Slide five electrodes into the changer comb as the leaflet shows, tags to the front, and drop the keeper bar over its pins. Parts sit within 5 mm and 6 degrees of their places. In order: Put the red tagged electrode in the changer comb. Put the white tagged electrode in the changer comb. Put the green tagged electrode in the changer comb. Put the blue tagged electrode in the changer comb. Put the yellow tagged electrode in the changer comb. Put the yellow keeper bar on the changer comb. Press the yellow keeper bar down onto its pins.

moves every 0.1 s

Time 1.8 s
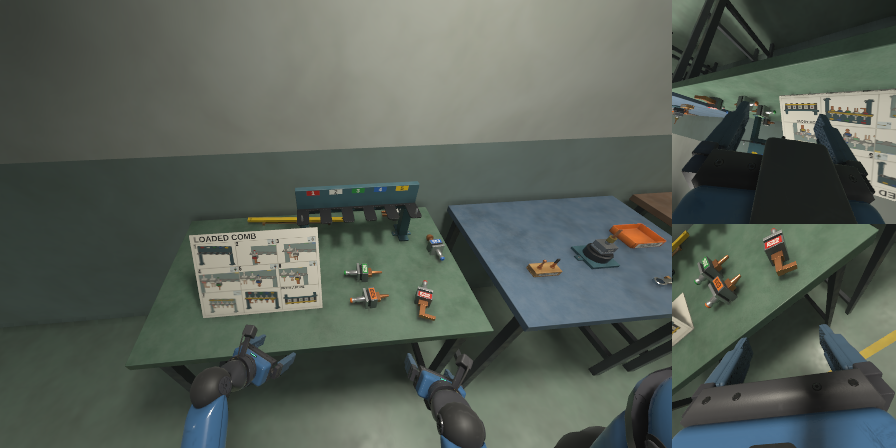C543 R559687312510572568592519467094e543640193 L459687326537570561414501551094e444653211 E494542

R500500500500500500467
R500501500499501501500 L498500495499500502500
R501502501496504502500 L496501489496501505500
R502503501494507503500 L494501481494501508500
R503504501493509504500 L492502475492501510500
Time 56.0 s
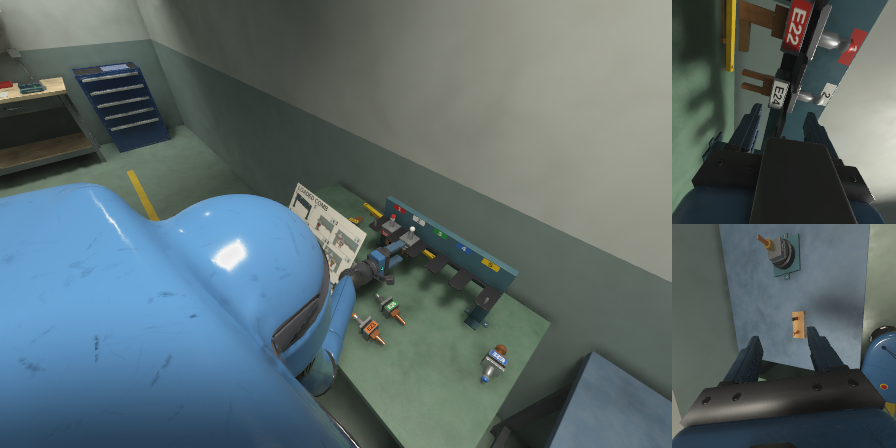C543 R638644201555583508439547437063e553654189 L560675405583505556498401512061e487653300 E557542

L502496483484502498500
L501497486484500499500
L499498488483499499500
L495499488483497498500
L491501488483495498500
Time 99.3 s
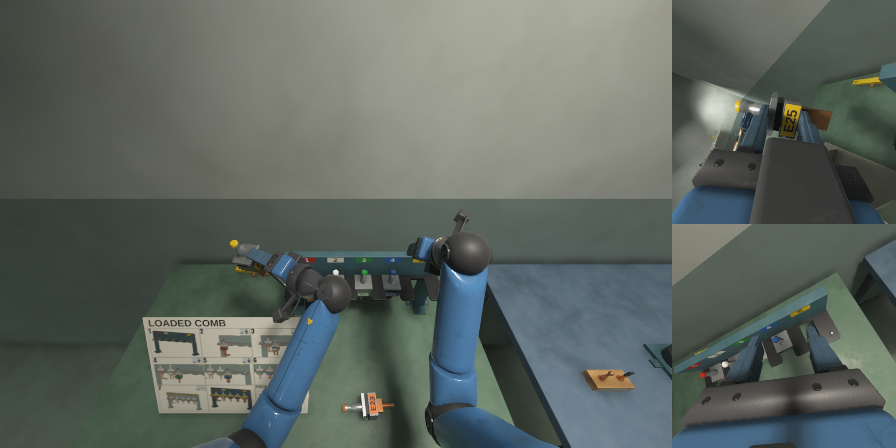C543 R556628359503576565595519474061e553648274 L451622354421516559529595513042e459652262 E500542

R501499499 L520475493496513514500
L520476494497512514500
L521476494497512514500
L522477495497512513500
L520479496498511512500
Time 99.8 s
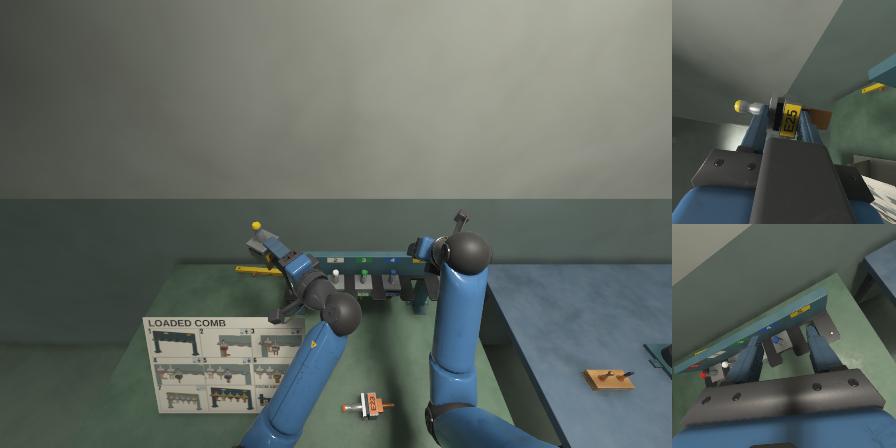C543 R557628359503576565595519474061e553648274 L463611352435504576508600501042e459653257 E500542

L516483497499509510500
L512487498500506507500
L506491499501503504500
L502494499
hold
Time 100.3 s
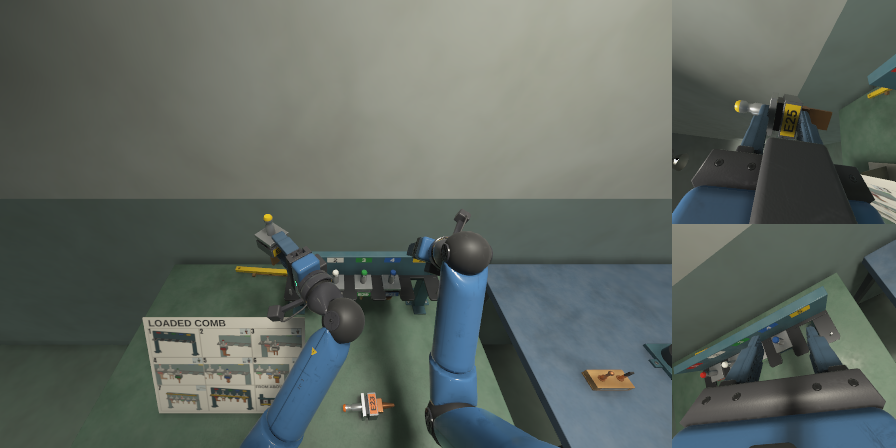C543 R556628359503576565595519474061e553648274 L467607351441501581500600499042e458653256 E500542

L500497498502500502500
hold
hold
hold
L501497499502500501500
hold
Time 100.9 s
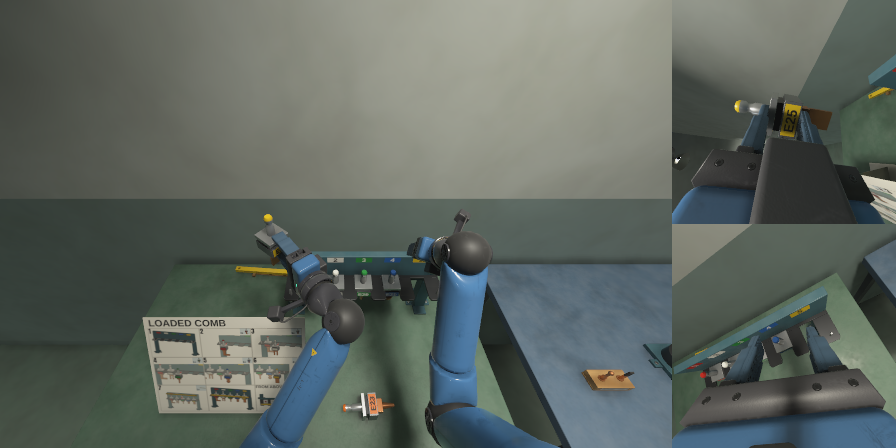C543 R557628359503576565595519474061e553648274 L467607351441500581500600500042e458653255 E500542

B499502495
B498505485
B497508474
L499496497 B495511465
B494514456
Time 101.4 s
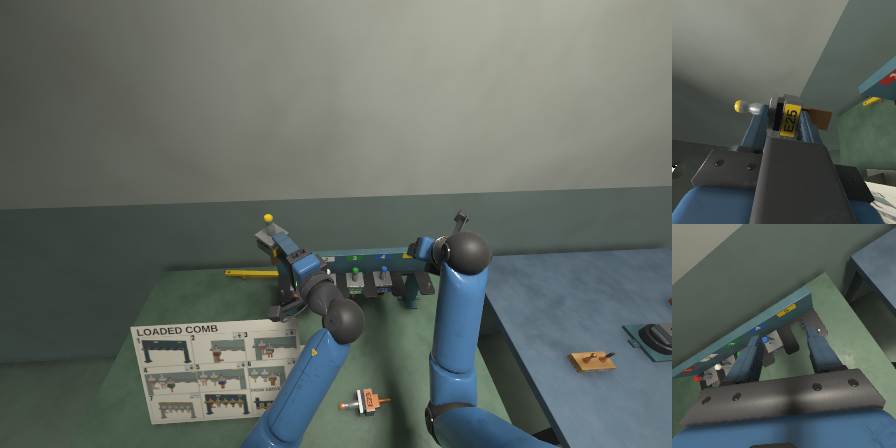C543 R556628359503576564595519474061e553648274 L467607351441500581500600500042e458653255 E500542

B493516448
B492518440
B492520433
B492522429
B491523426
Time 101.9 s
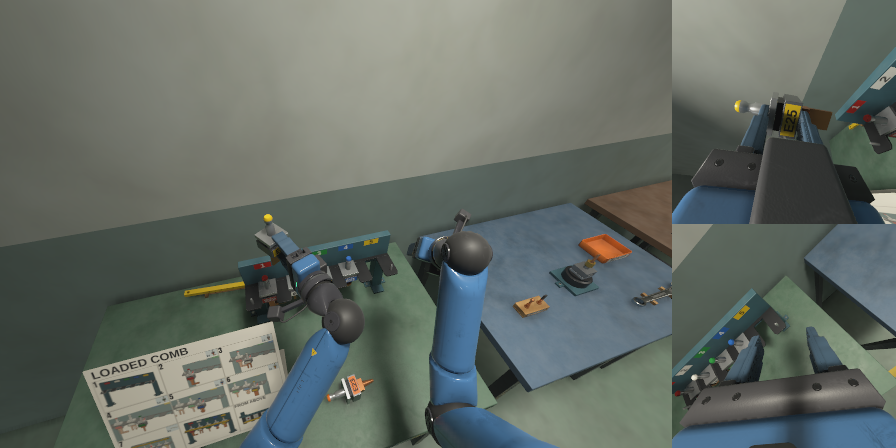C543 R556628359503576565595519474061e553648274 L467607351441500581500600500042e458653255 E500542

B490524423
B490524422
B491524424
B491523426
B491521430
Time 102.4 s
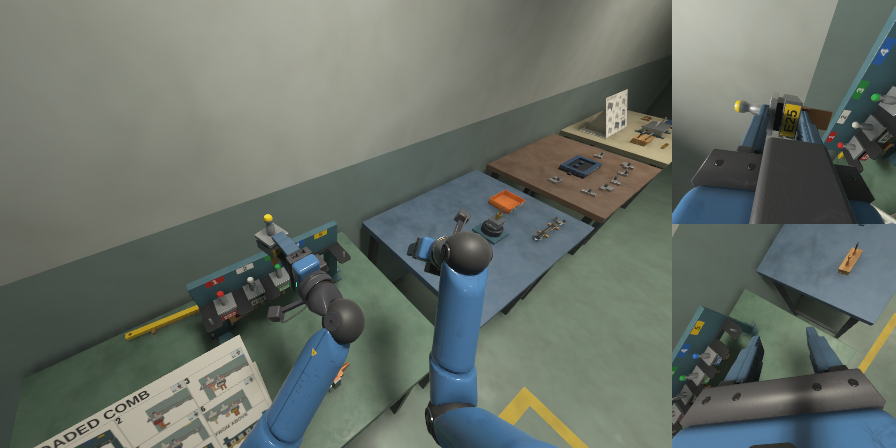C543 R556628359503576565595519474061e553648273 L467607351441500581500600500042e458653256 E500542

B492520435
B493518442
B493516449
B494513458
B496510467
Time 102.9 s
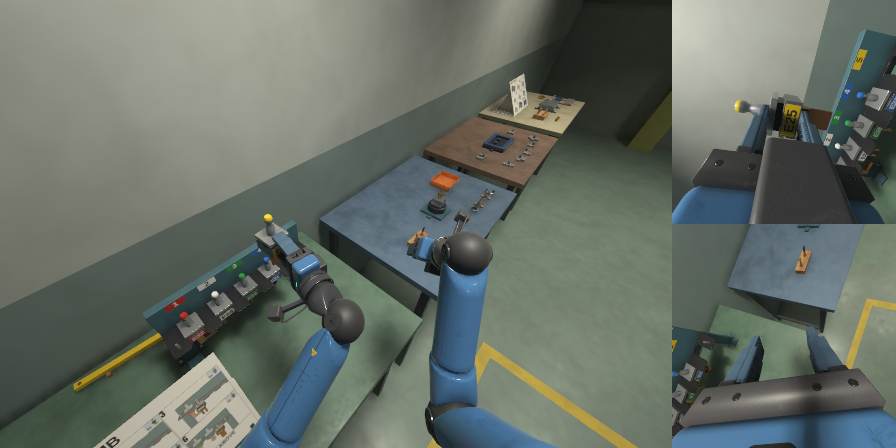C543 R557628359503576565595519474061e553648274 L467607351441500581500600500042e458653255 E500542

B497507477
B498504487
hold
hold
hold
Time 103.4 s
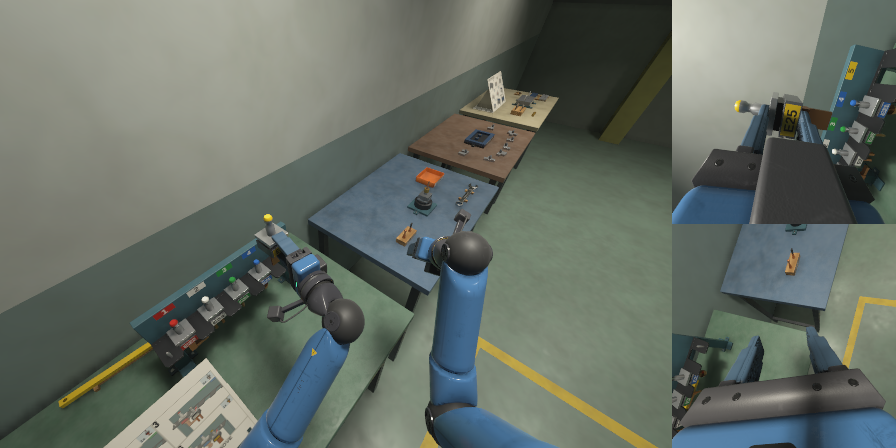C543 R557628359503576565595519474061e553648274 L467607351441500581500600500042e458653255 E500542

hold
hold
R500499498 L500498498
R500504498e500505500 L500502498e501504501
R500512499e500513500 L500509499e501512501
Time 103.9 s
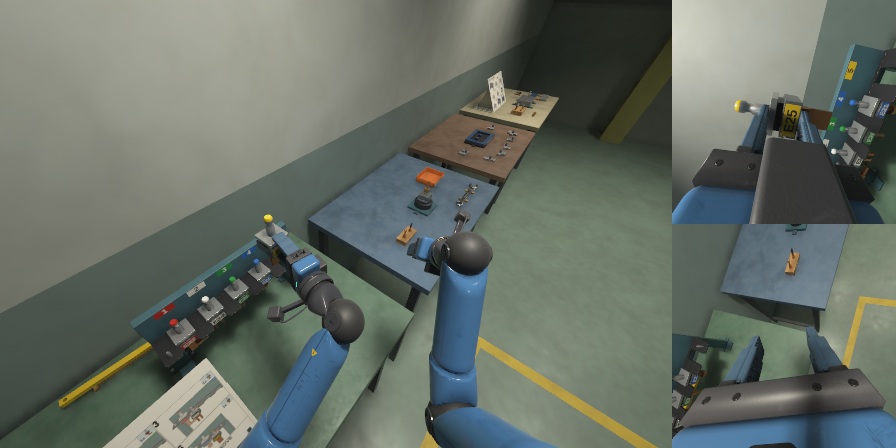C543 R557628359503576565595519474061e553648274 L467607351441500581500600500042e458653255 E500542

R501517499e500518501 L501515499e501518501
R501518499e500519501 L501516499e501519501
R500513499e500515501 L500511499e501515501
R500505499 L500503498
R500500498
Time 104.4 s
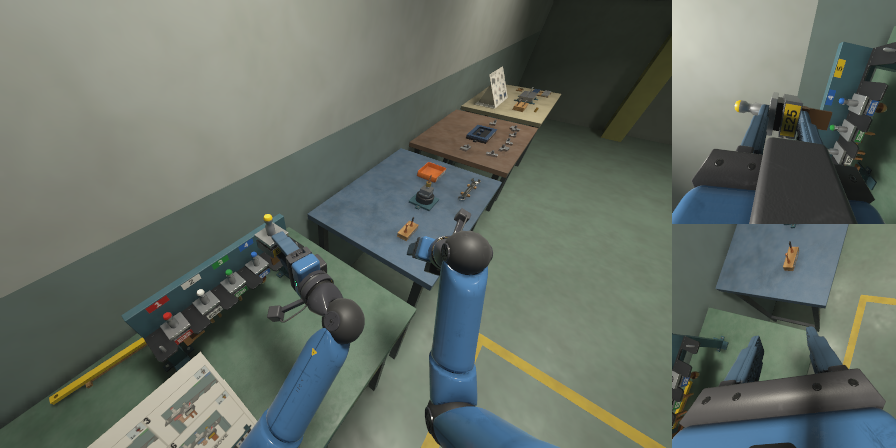C543 R556628359503576565595519474061e553648274 L467607351441500581500600500042e458653255 E500542

hold
L500497498
hold
L501499500
L502509505
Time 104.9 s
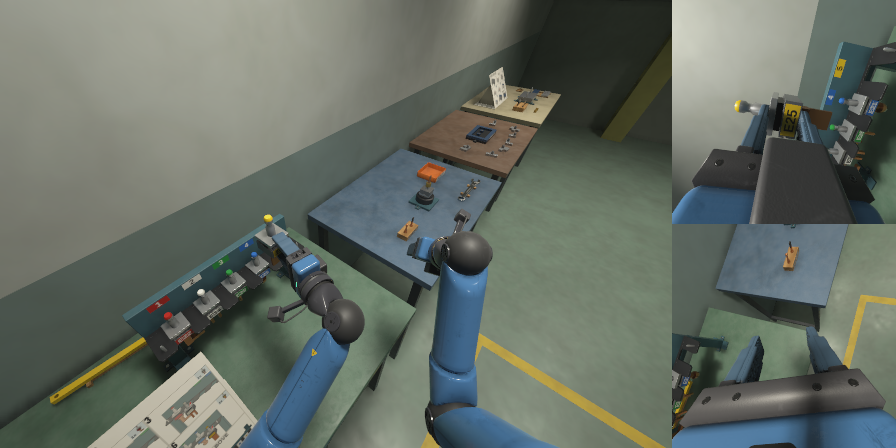C543 R556628359503576565595519474061e553648274 L467608351441500581500600500042e458653255 E500542

L504522511
L507534517
L509541520
L508544522502499501500
L507545522
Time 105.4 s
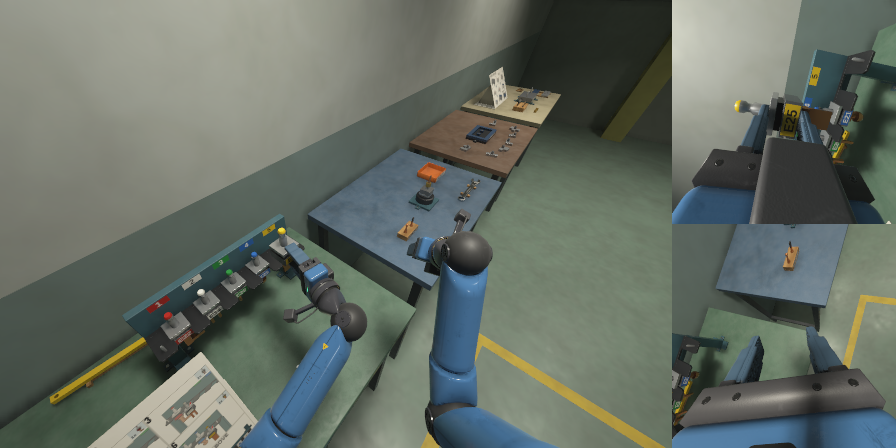C543 R556628359503576565595519474061e553648274 L471625360441500581500600500042e458653256 E500542

L506545522
L506544522
L508544519
L510544516
L508541515
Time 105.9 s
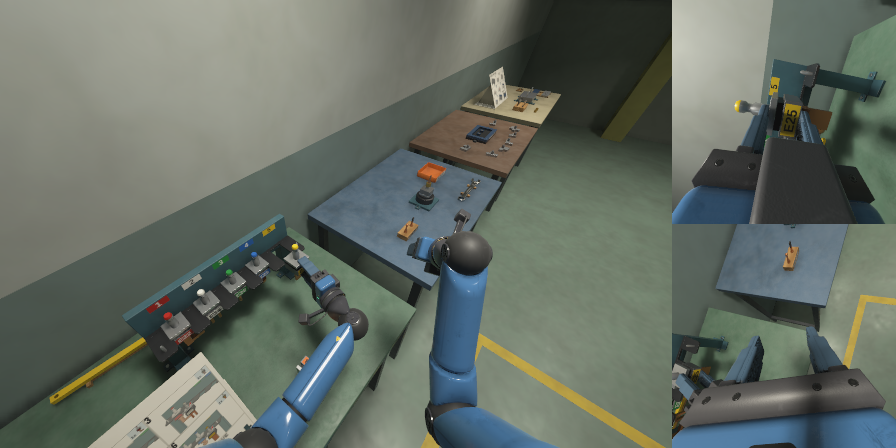C543 R556628359503576565595519474061e553648274 L476655373440499580500600501042e462651263 E500542

L504535514500501501500
L497521512
L492507509
L494498504
hold
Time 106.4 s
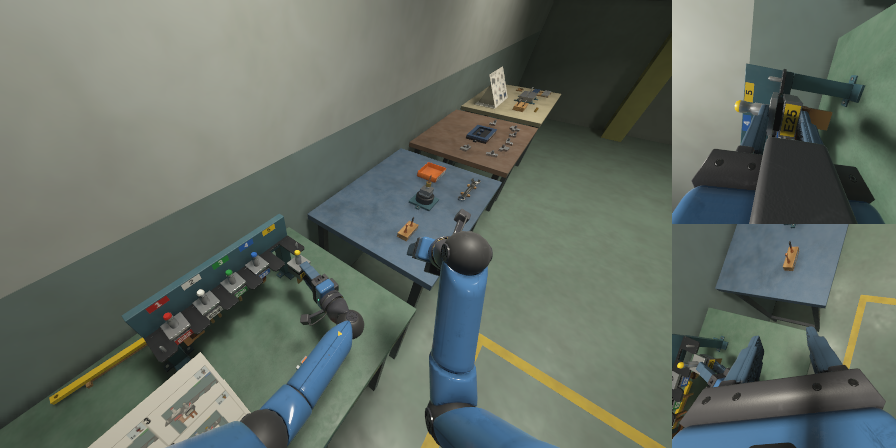C543 R556628359503576565595519474061e553648274 L475668380441501581500600499042e464649268 E500542

hold
L501496498
hold
hold
hold
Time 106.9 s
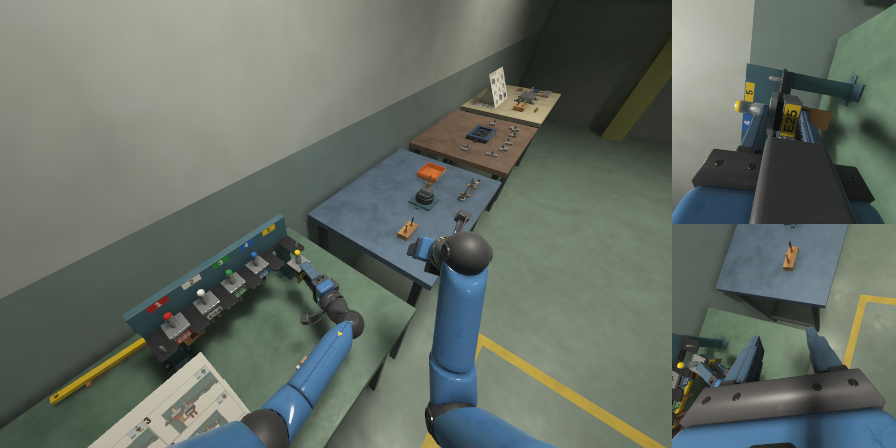C543 R556628359503576565595519474061e553648274 L475667380441500581500600499042e464649268 E500542

hold
hold
hold
L501495498
hold
hold
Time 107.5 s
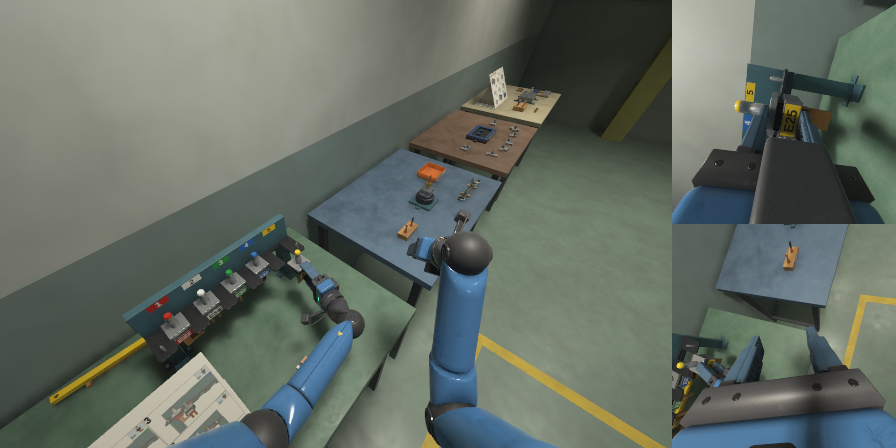C543 R556628359503576565595519474061e553648274 L475667380441500581500600500042e464649268 E500542

hold
L497497500502500502500
L494498502503501502500
L493498504
L492497505
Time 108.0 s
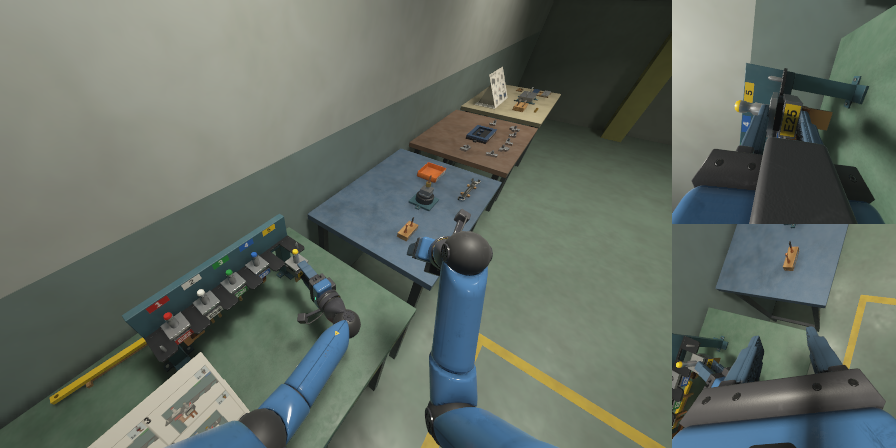C543 R556628359503576565595519474061e553648274 L472668382442499581499600501042e464649269 E500542

L490496507
L487496509
L484496512
L482496513
L481497514
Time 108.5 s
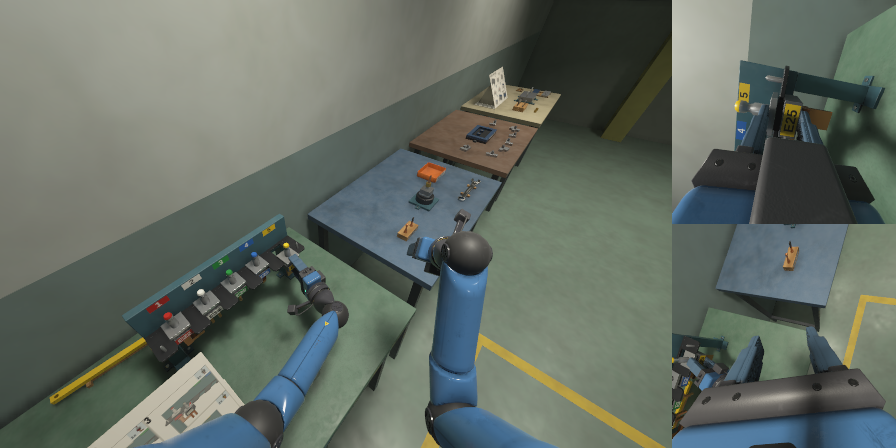C543 R556628359503576565595519474061e553648274 L464668389442499581500600501042e462648272 E500542

L481496514
L483496512
L486496510
L491497506
L495497503
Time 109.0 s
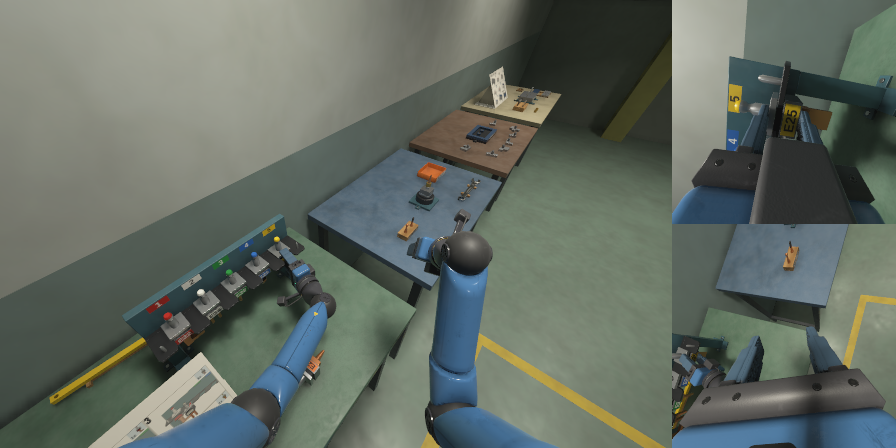C543 R557628359503576565595519474061e553648274 L456668395442499581500600501042e460646276 E500542

L498496500
hold
hold
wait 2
L500498499500500500519
hold
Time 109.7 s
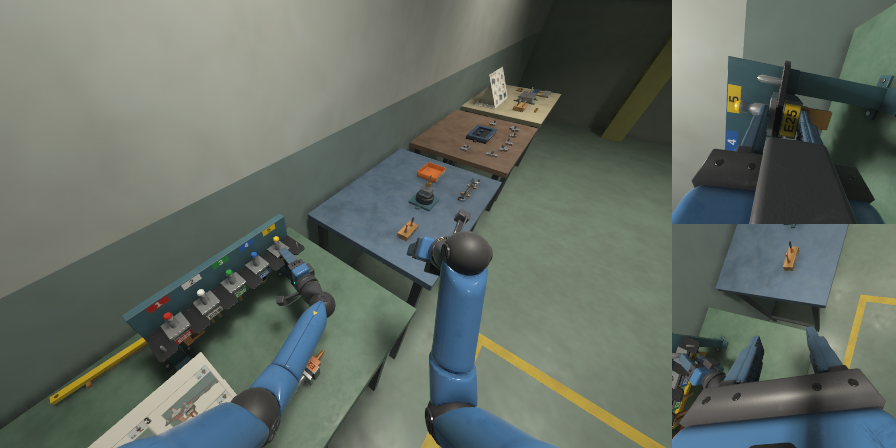C543 R556628359503576565595519474061e553648274 L456668396442500581500600500042e460646277 E500542

hold
hold
hold
hold
hold
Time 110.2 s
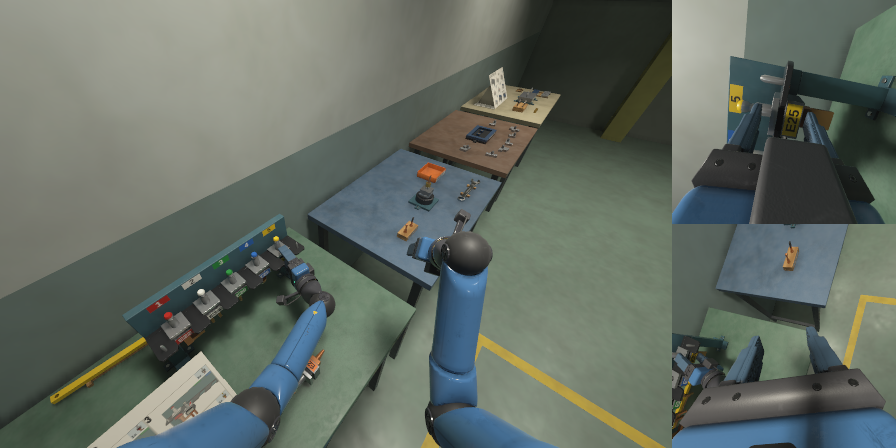C543 R556628359503576565595519474061e553648275 L456668396442499581500600501061e460646278 E500542

hold
hold
hold
hold
L500501500
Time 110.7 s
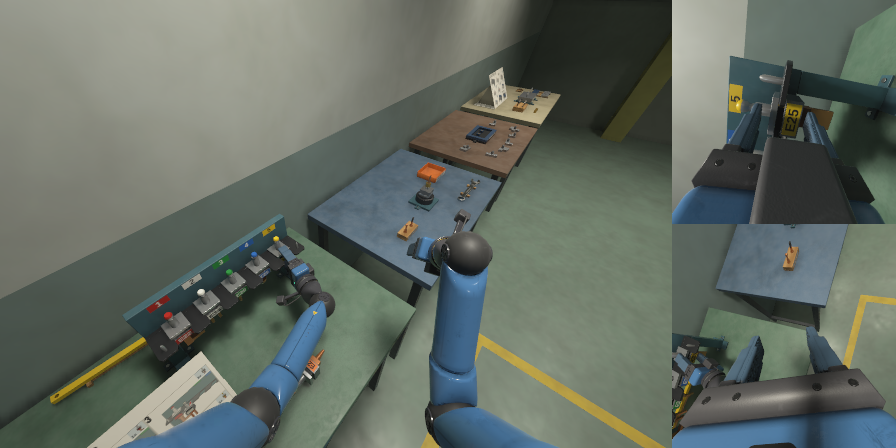C543 R556628359503576565595519474061e553648275 L456668396442499581500600501061e460646278 E500542

L500502501
hold
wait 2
E505500
E525500
E557500
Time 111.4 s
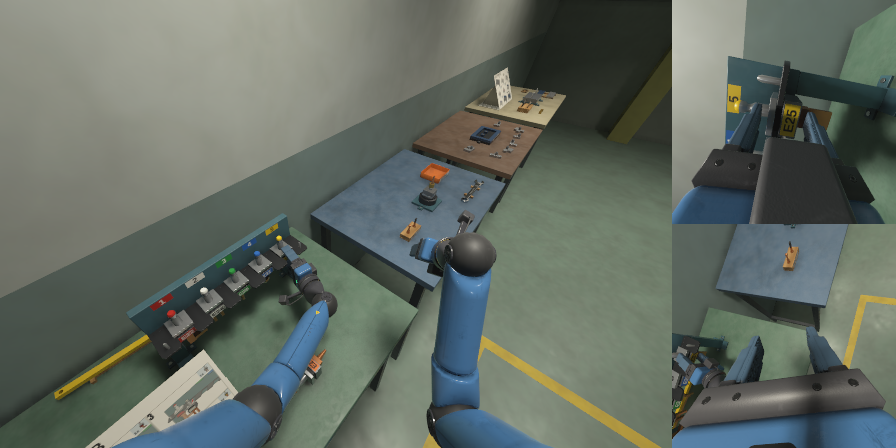C543 R560628357505576565594519471061e554648273 L461668397444499583500600501061e461646279 E502542

E591500
E614500
E623500
E615500
E591500
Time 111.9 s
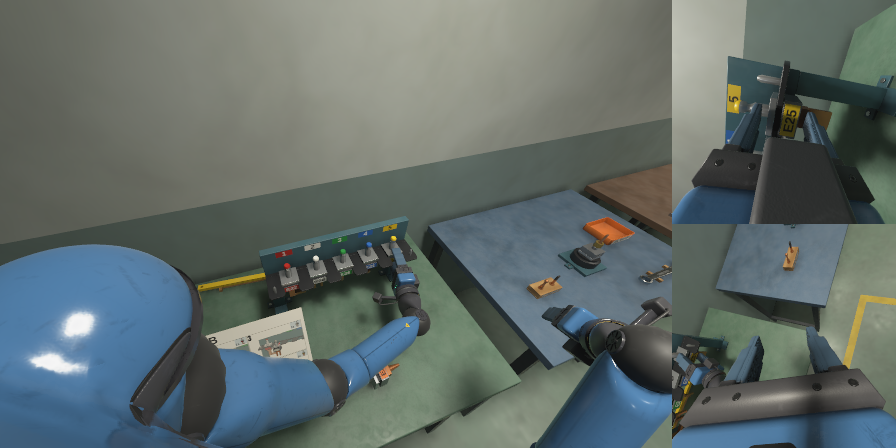C543 R622628302539576552563519425061e571648234 L560668389498499600500600501061e496646290 E535542

E555500
hold
hold
hold
hold
hold
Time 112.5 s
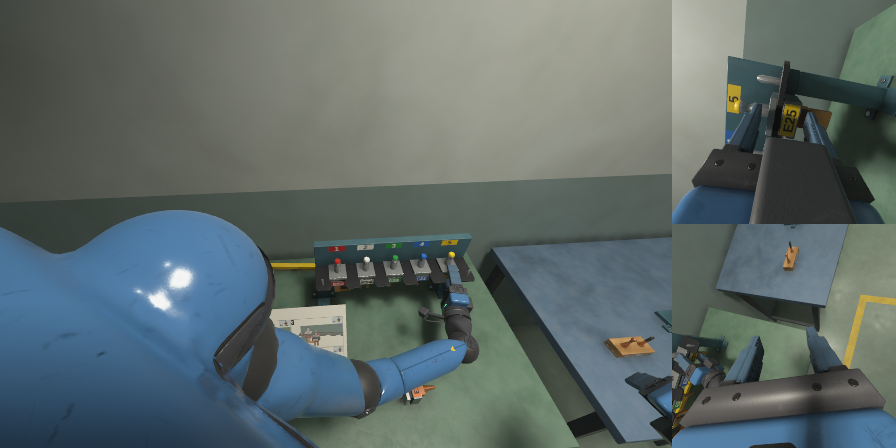C543 R634628277548576543548519414061e571648220 L590668374518499598500600501061e508646289 E546542

hold
L498500486
L496498472499499501500
L495491465494498503500
L495484466488498506483
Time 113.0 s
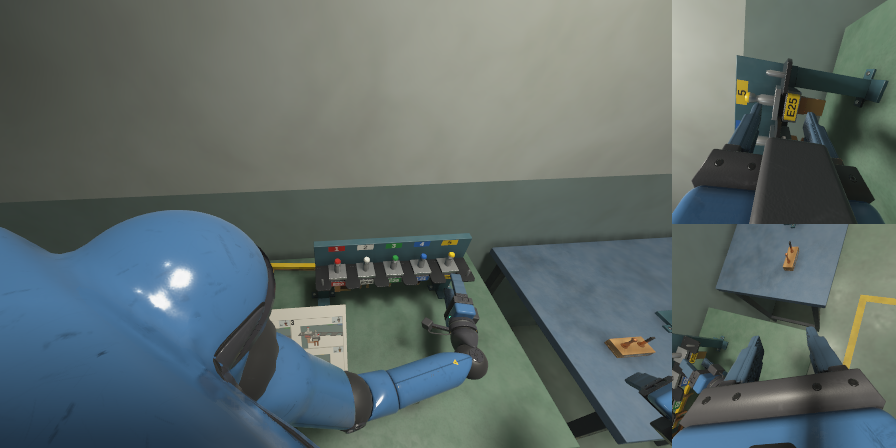C543 R634628276548576543547519414061e571648220 L589667364516504599498600497061e504649284 E546542

L496479476484498507500
L497475488483498507500
L496470500482498506500
L493466511482498504500
L489463521483496502500
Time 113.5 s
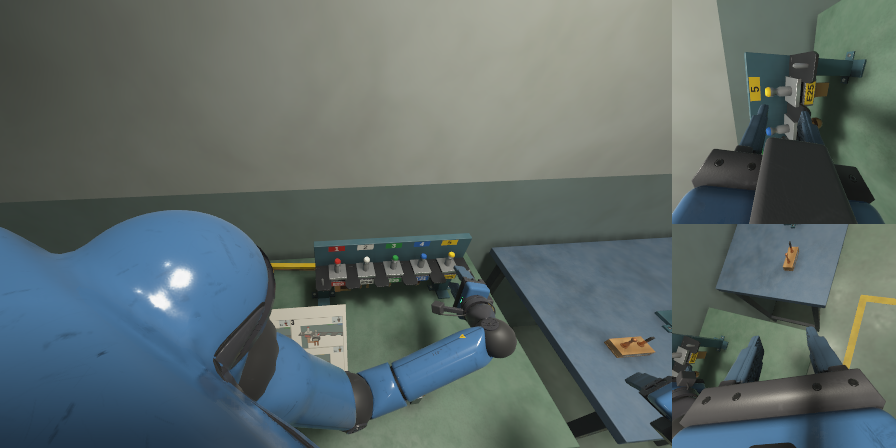C543 R634628277548576543547519414061e571648220 L585650361510540591487591462044e504648284 E546542

L485463528485495501500
L481466533487495501500
L477470535487494500500
L474474537487494500500
L471479538488495501500
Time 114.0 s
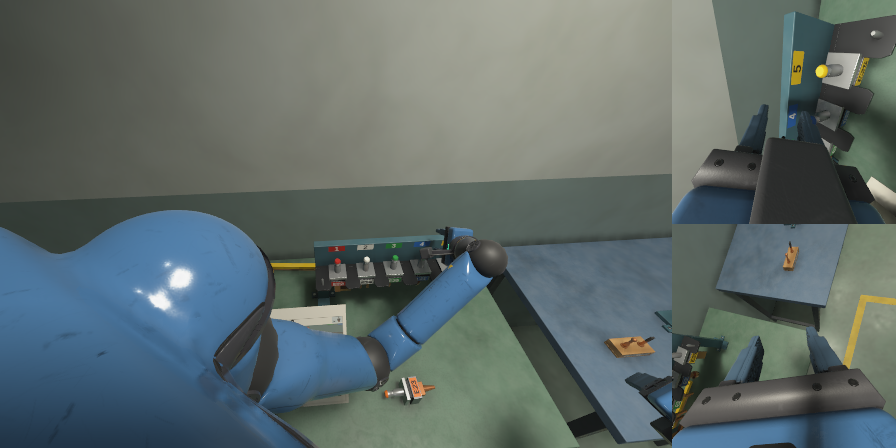C543 R634628277548576543547519414061e571648220 L573633380501562578490578438044e514640299 E546542

L467485538488496501500
L465490537487497502500
L462496536486498502500
L460502534486499502500
L459509530486500502500
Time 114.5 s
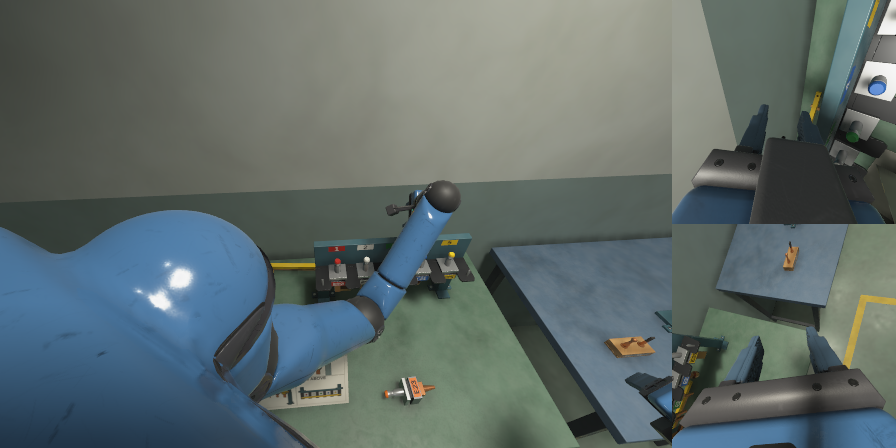C543 R634628277548576543548519414061e571648220 L556631399495579562490561421044e513632317 E546542

L459515527485501501500
L458520523484502501500
L458524520484502500500
L458527516485502499500
L457529512485502498500
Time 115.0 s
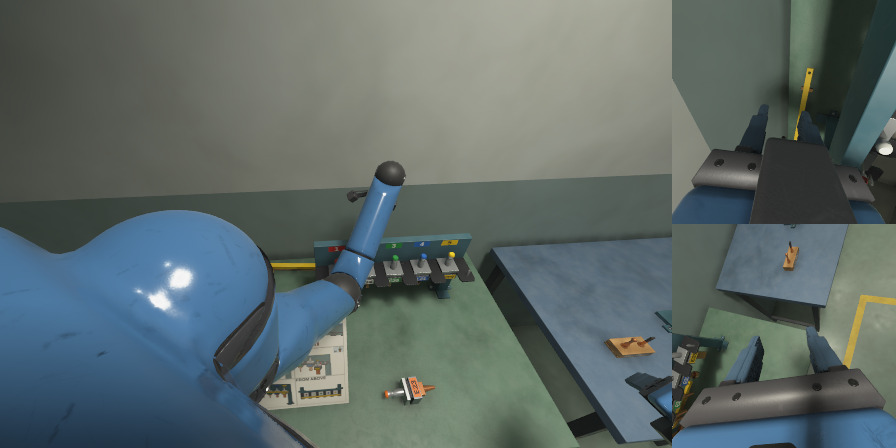C543 R634628276548576543548519414061e571648220 L530645413496594533486532406044e501628331 E546542

L458530508485503496500
L459530504485502495500
L458531501486501494500
L458532499486501493500
L459532496487501491500
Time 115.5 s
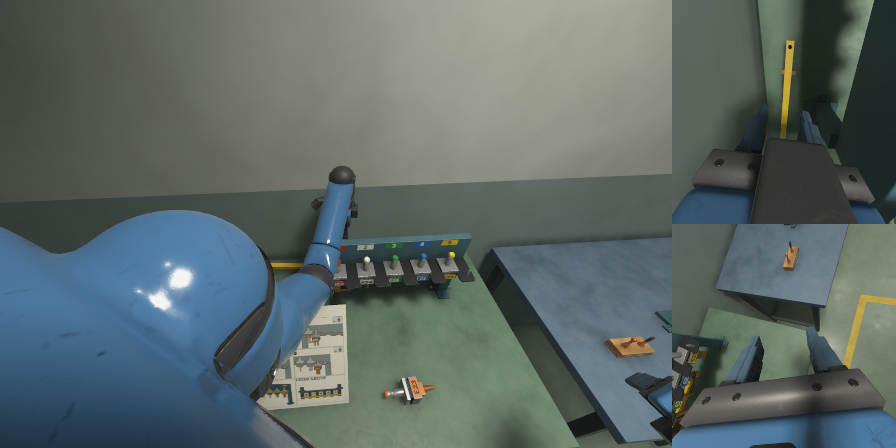C543 R634628276548576543548519414061e571648220 L507662415508600505485506401044e486628337 E546542

L460531493488500490500
L460531491490499490500
L459530492491497490500
L457527495494495492500
L457525500499494495500
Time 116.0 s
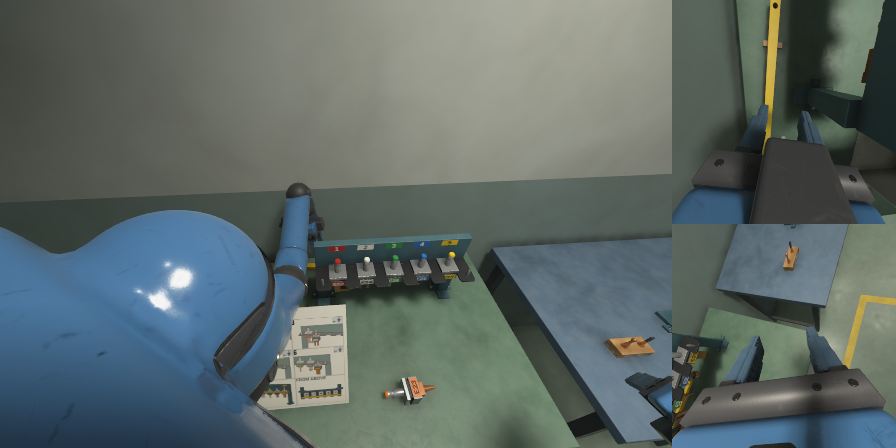C543 R634628276548576543548519414061e571648220 L484679412525596490490492401044e470629338 E546542

L462523507504494500500
L469519513506494505500
L483516512506496505500
L495514507504498504500
L500509503
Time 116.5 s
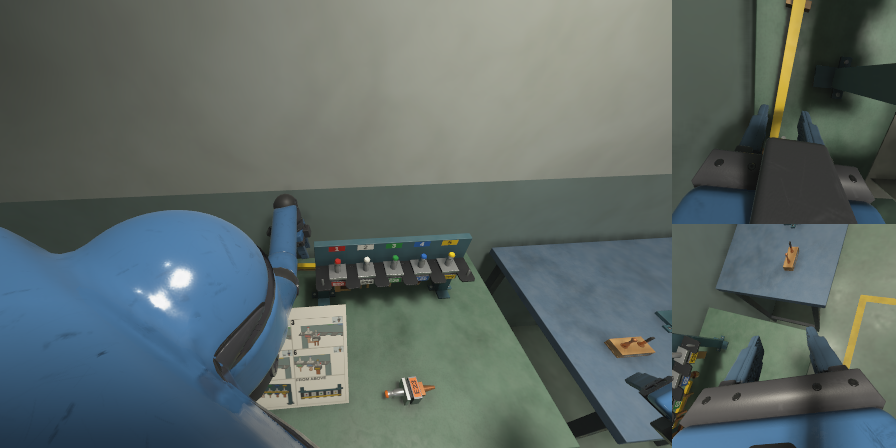C543 R634628276548576543547519414061e571648220 L473689417521598499498500400044e465630337 E546542

hold
hold
hold
hold
hold
hold
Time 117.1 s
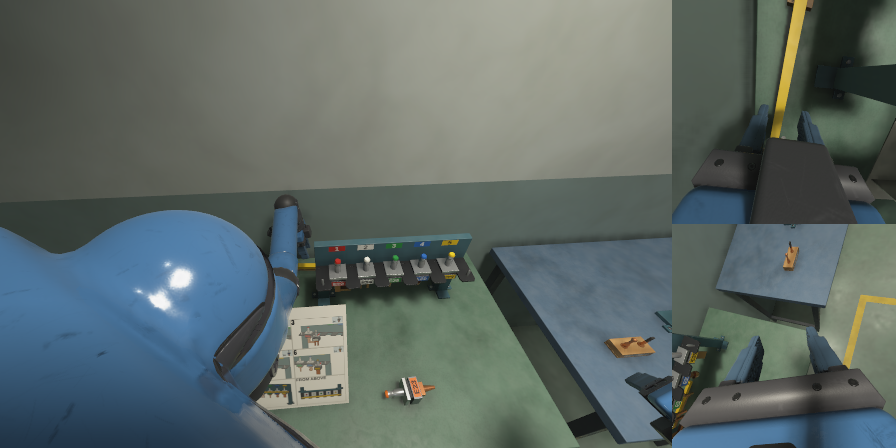C543 R634628277548576543547519414061e571648220 L473689417521598500498500400044e466630337 E546542

L504515501500501500500
L508531501
L509535501
L507532501
L505526500
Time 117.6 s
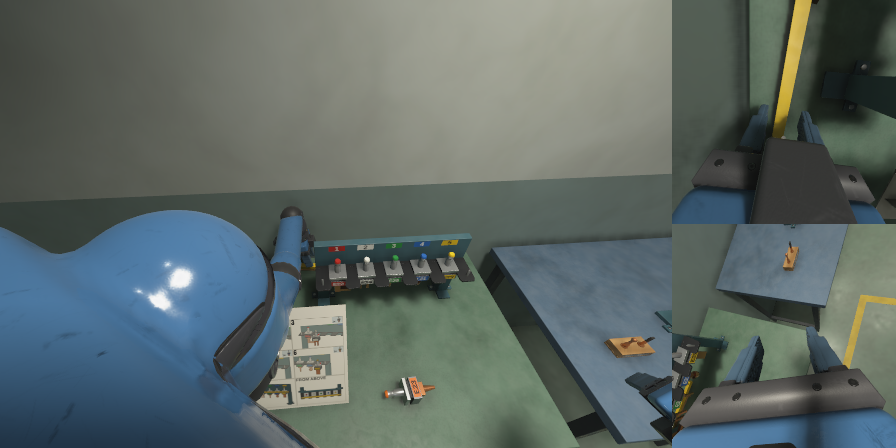C543 R634628276548576543547519414061e571648220 L476704417521598499497500400044e467628340 E546542

L504520500500500500460
L503512500500500500460
L502506500501500500460
hold
hold
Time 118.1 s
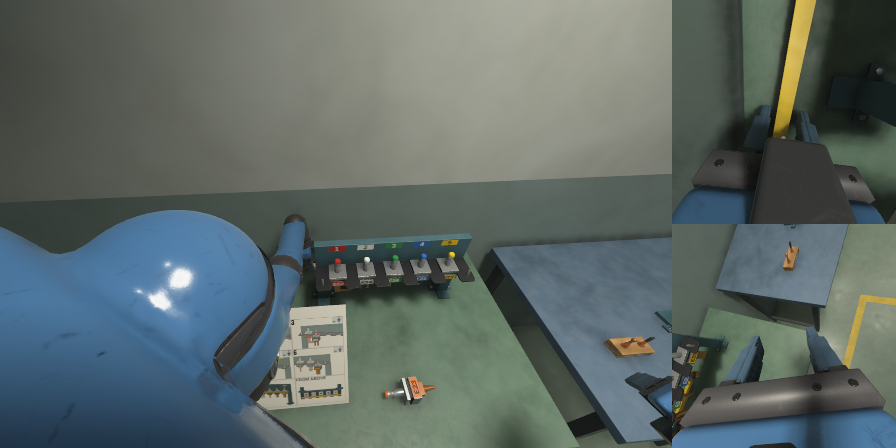C543 R634628276548576543547519414061e571648220 L478710417521598499497500400031e468625342 E546542

L499499500500500500469
hold
hold
hold
L500493499
L499485498499501500500
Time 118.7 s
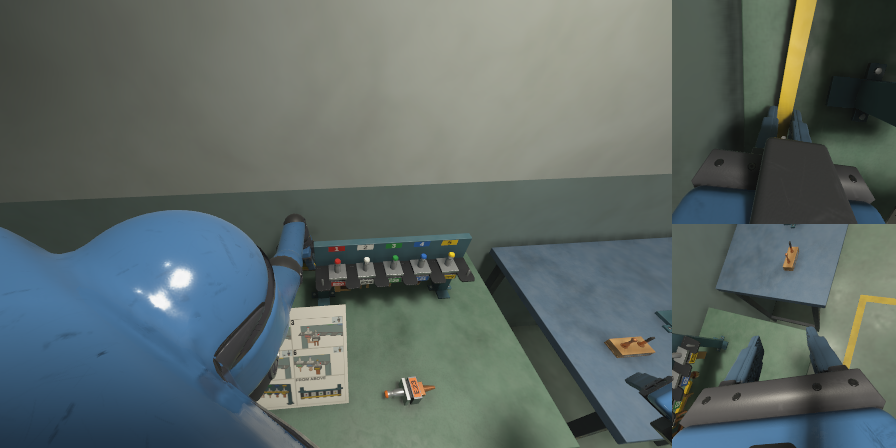C543 R634628276548576543547519414061e571648220 L478709417521598499497500400019e468626341 E546542

L496472490495503500500
L493460480490504500500
L500455479490505500500
L511454484492506501500
L523457494497505500500
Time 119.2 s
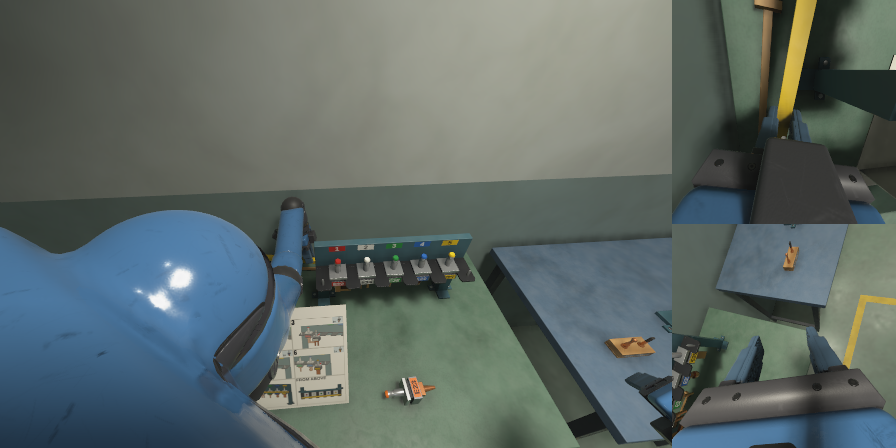C543 R634628277548576543547519414061e571648220 L478689409519597485489487402019e469630338 E546542

L531460505502503499500
L537463509505502499500
L539465510507501499500
L539467508507501499500
L540467507507501499500
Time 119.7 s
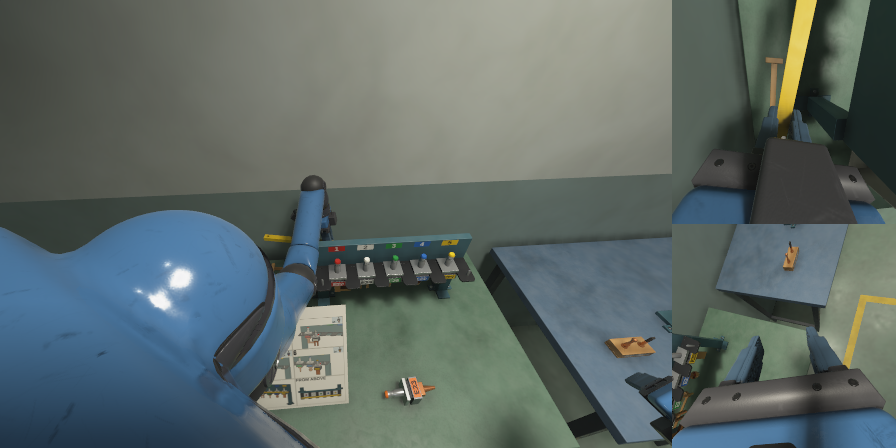C543 R634628276548576543547519414061e571648220 L498669412520598493485496401019e477628338 E546542

L541469507506501499500
L542471506506501499500
L543472505505501499500
L544473504504501499500
L544473503504501499500
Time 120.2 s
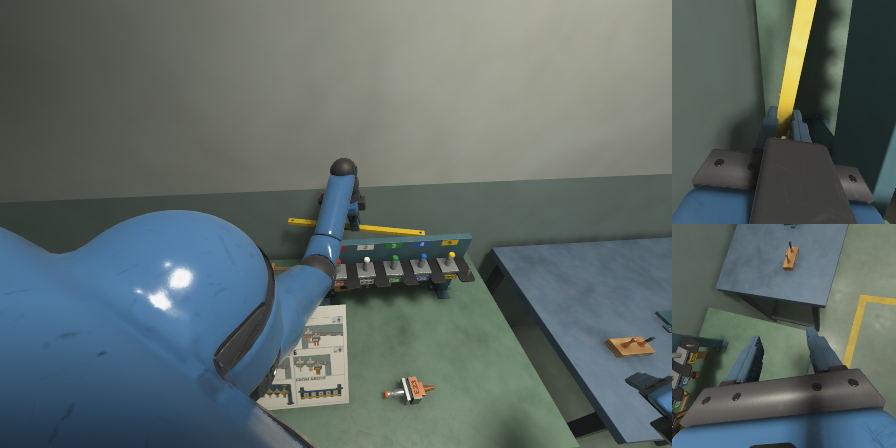C543 R634628276548576543547519414061e571648220 L522654415521598503484507402019e489623341 E546542

L544475501503502499500
L545476500501502499500
L546477499500502500500
L546478496499503500500
L547479494498504500500
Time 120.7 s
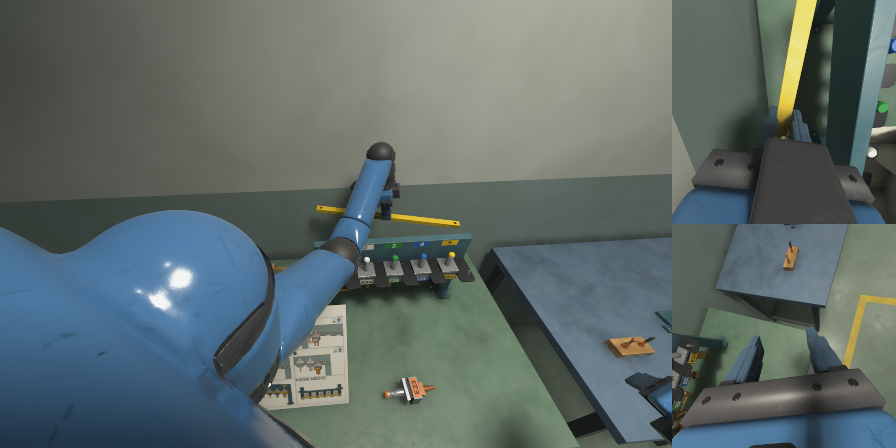C543 R634628276548576543547519414061e571648220 L547642415521598504480508402019e503612344 E546542

L546479491498505500500
L545480488498505500500
L545480484498506500500
L544480481498507500500
L542481477498508500500
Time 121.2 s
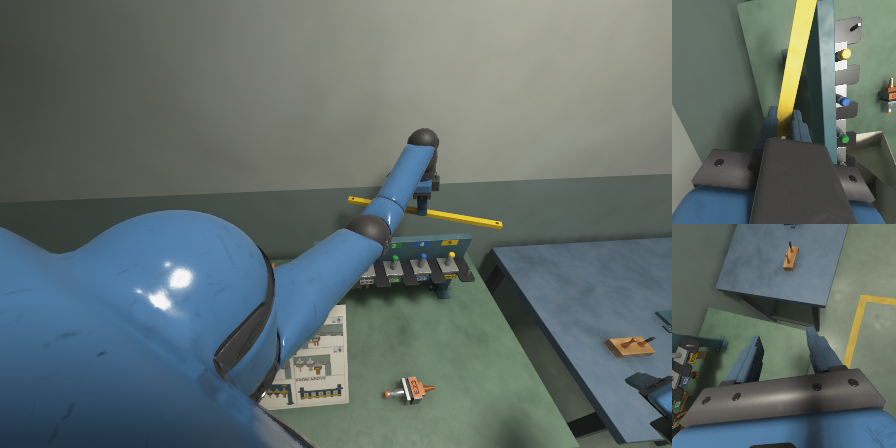C543 R634628276548576543547519414061e571648220 L573632407520598497469503405019e517595345 E546542

L541482475498509501500
L540483472498510501500
L538484470498510500500
L534486471499511500500
L528487474500510500500
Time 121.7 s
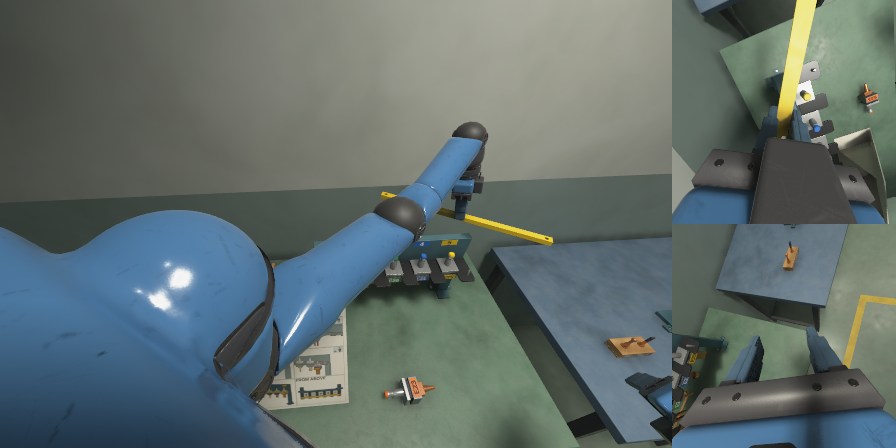C543 R634628276548576543547519414061e571648220 L594624391517598490451499413019e530580340 E546542

L520490480500508500500
L512493487500505499500
L505496494
L500498499
L499498500500500500500
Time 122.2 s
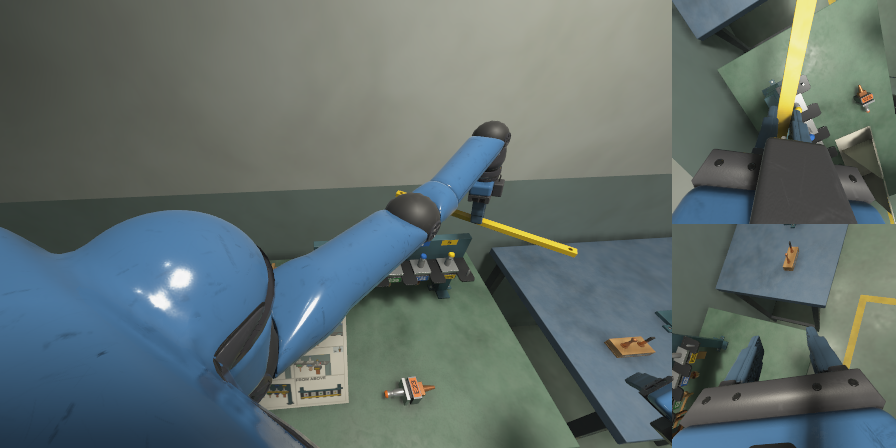C543 R634628276548576543547519414061e571648220 L601621385517598488444500417019e534577337 E546542

hold
L499498499
hold
hold
hold
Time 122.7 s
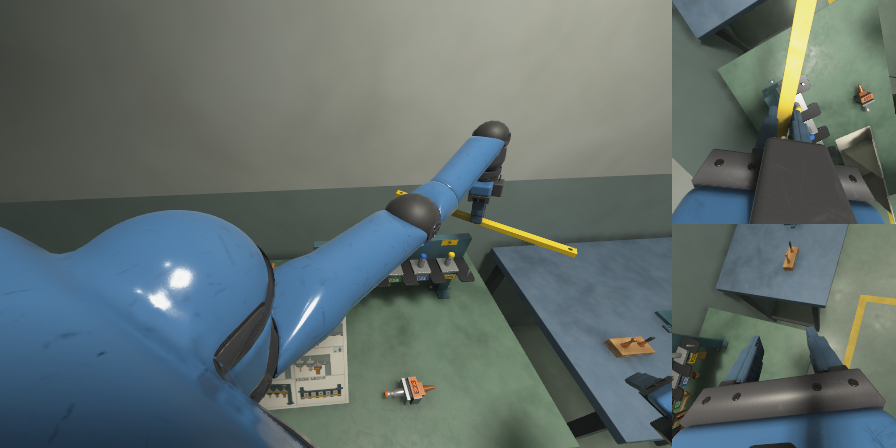C543 R634628276548576543547519414061e571648220 L600621385517598488444500417019e534577337 E546542

hold
B497496500
B491489500
B484482500
B479476500
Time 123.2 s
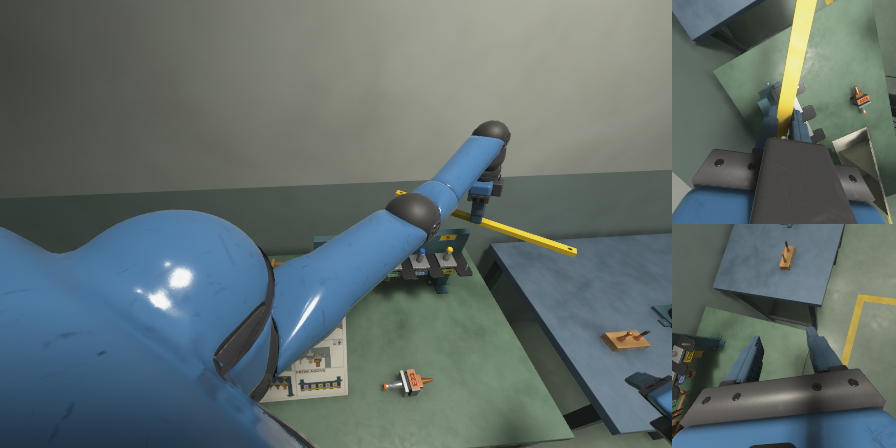C543 R634628276548577543547518414061e571648219 L600622384517598488444499417019e534577336 E546542

B474469500
B471465500
B469463501
B469463501
B469464501
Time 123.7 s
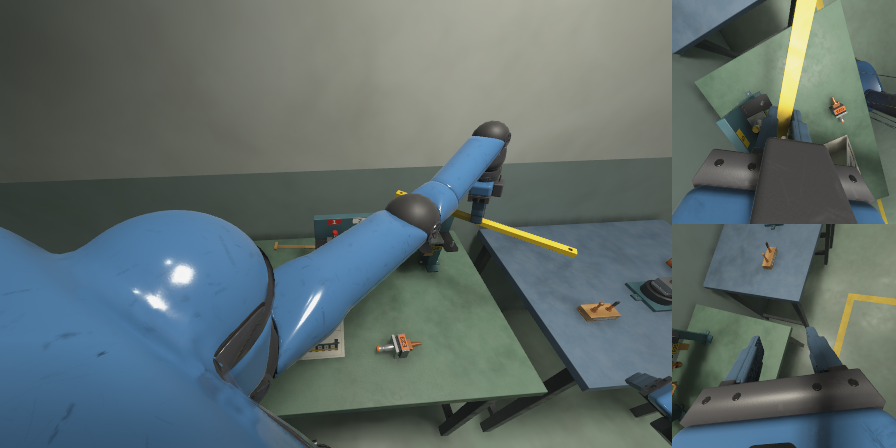C543 R634628277548576543547519414061e570648223 L600621385517598488444500417019e534578340 E546542

B471466500
B474469500
B479475500
B484481501
B490488500
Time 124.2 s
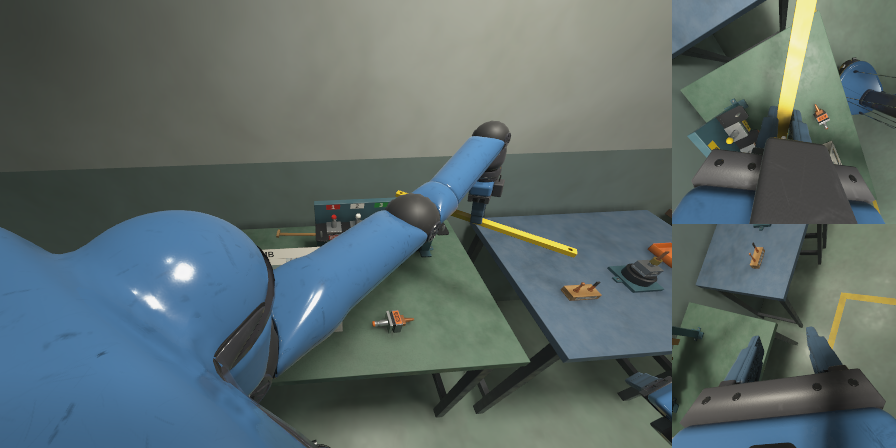C542 R634628277548576544547519414061e571648223 L600621385517598489444500417019e534578340 E546542

B495495500
hold
hold
hold
hold
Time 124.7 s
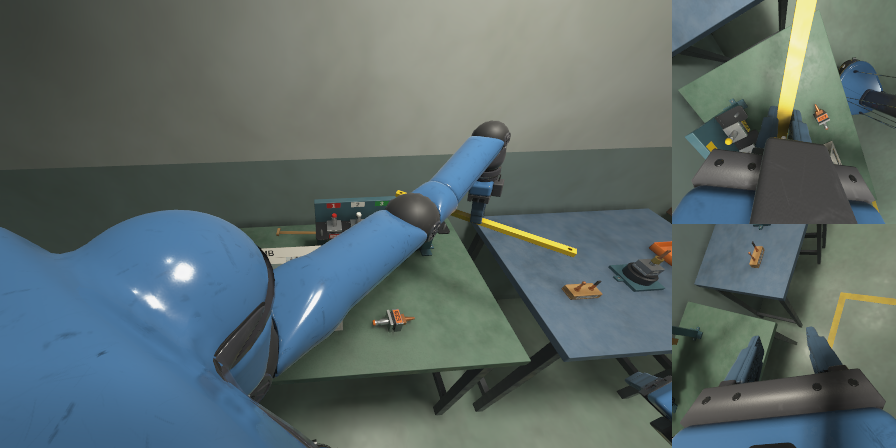C543 R634628276548576543547519414061e571648219 L600622385517598488444500417019e534577336 E546542

hold
hold
hold
hold
hold
